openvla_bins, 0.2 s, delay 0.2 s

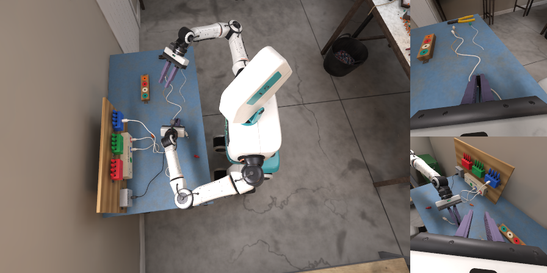R -215 -280 1095, -49 77 40, -76 -61 24, 34. L -171 -97 1284, 5 -48 88, 100 5 -3, 12. Base. Camera 1949, -2 -35 -94

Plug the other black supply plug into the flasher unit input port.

128 128 128 128 128 128 67 126 125 115 128 128 128 0 128 128 128
